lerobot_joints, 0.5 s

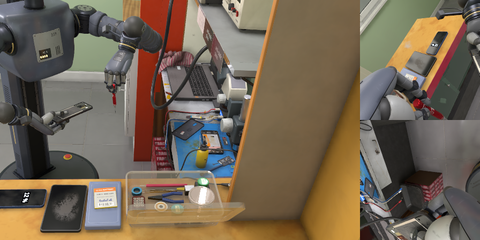R joints 40 83 -64 131 -57 28 -81, 385 -135 915, 7 99 11, 29 8 -95, 1, tips 15 37 124, 21 54 125, 4 53 125, -11 51 120, -27 49 109. L joints 83 19 -57 90 88 -84 -8, 520 -28 1047, 1 0 -100, -23 97 0, 0, tips 16 -39 124, 25 -54 126, 7 -54 125, -10 -42 56, -22 -42 51. Torso joints 611. Camera 1371 -853 1711, -47 69 -55, 78 61 10
{"right_j1.pos": 40.2, "right_j2.pos": 82.5, "right_j3.pos": -64.2, "right_j4.pos": 130.6, "right_j5.pos": -57.3, "right_j6.pos": 28.0, "right_j7.pos": -81.4, "right_grip.pos": 1, "right_thumb_x.pos": 15.2, "right_thumb_y.pos": 36.9, "right_thumb_z.pos": 124.0, "right_index_x.pos": 21.0, "right_index_y.pos": 53.5, "right_index_z.pos": 125.5, "right_middle_x.pos": 3.8, "right_middle_y.pos": 52.6, "right_middle_z.pos": 125.4, "right_ring_x.pos": -11.4, "right_ring_y.pos": 50.6, "right_ring_z.pos": 120.3, "right_little_x.pos": -27.4, "right_little_y.pos": 48.9, "right_little_z.pos": 108.8, "left_j1.pos": 83.4, "left_j2.pos": 18.7, "left_j3.pos": -56.8, "left_j4.pos": 90.0, "left_j5.pos": 87.7, "left_j6.pos": -84.3, "left_j7.pos": -8.4, "left_grip.pos": 0, "left_thumb_x.pos": 15.7, "left_thumb_y.pos": -38.8, "left_thumb_z.pos": 123.6, "left_index_x.pos": 24.6, "left_index_y.pos": -53.7, "left_index_z.pos": 125.7, "left_middle_x.pos": 6.9, "left_middle_y.pos": -53.8, "left_middle_z.pos": 124.7, "left_ring_x.pos": -10.5, "left_ring_y.pos": -42.4, "left_ring_z.pos": 56.0, "left_little_x.pos": -21.9, "left_little_y.pos": -41.5, "left_little_z.pos": 51.3, "t1.pos": 611.0}

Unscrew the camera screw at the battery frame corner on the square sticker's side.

{"right_j1.pos": 40.1, "right_j2.pos": 82.5, "right_j3.pos": -64.2, "right_j4.pos": 130.6, "right_j5.pos": -57.3, "right_j6.pos": 27.9, "right_j7.pos": -81.6, "right_grip.pos": 0, "right_thumb_x.pos": 20.3, "right_thumb_y.pos": 65.0, "right_thumb_z.pos": 111.0, "right_index_x.pos": 19.2, "right_index_y.pos": 30.9, "right_index_z.pos": 113.7, "right_middle_x.pos": 4.4, "right_middle_y.pos": 47.3, "right_middle_z.pos": 123.0, "right_ring_x.pos": -11.0, "right_ring_y.pos": 48.6, "right_ring_z.pos": 119.4, "right_little_x.pos": -27.3, "right_little_y.pos": 48.8, "right_little_z.pos": 108.8, "left_j1.pos": 83.7, "left_j2.pos": 13.6, "left_j3.pos": -55.1, "left_j4.pos": 96.7, "left_j5.pos": 96.4, "left_j6.pos": -87.9, "left_j7.pos": -13.2, "left_grip.pos": 0, "left_thumb_x.pos": 16.6, "left_thumb_y.pos": -50.8, "left_thumb_z.pos": 119.3, "left_index_x.pos": 21.6, "left_index_y.pos": -45.7, "left_index_z.pos": 122.7, "left_middle_x.pos": 5.4, "left_middle_y.pos": -48.2, "left_middle_z.pos": 121.8, "left_ring_x.pos": -10.6, "left_ring_y.pos": -42.4, "left_ring_z.pos": 55.8, "left_little_x.pos": -21.4, "left_little_y.pos": -41.5, "left_little_z.pos": 51.3, "t1.pos": 612.3}
